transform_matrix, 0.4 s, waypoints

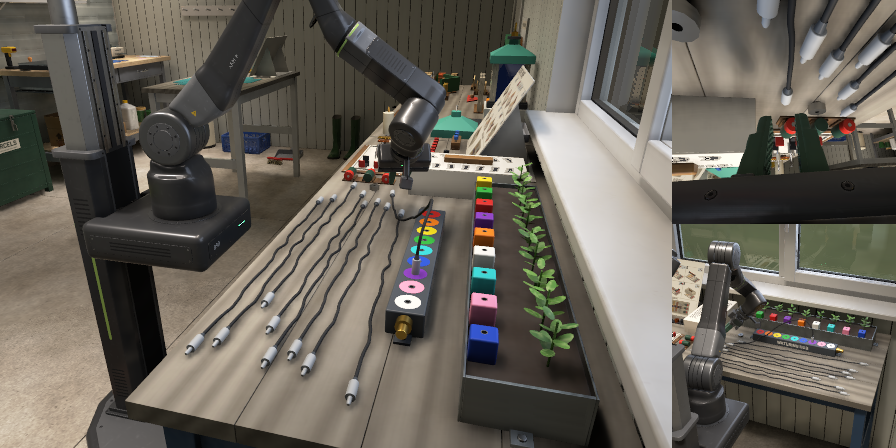R 533 165 916, -19 68 -71, -96 -27 0, 19. Base. Camera 678 -957 1278, -24 89 -39, 97 25 -1
matrix: 0.195 -0.962 -0.193 0.533 -0.682 -0.275 0.678 0.165 -0.705 0.000 -0.709 0.916; gripper: 0.019
base: 0.000 0.000 0.000

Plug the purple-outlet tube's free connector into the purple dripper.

matrix: 0.094 -0.991 -0.098 0.516 -0.702 -0.136 0.699 0.207 -0.705 0.003 -0.709 0.874
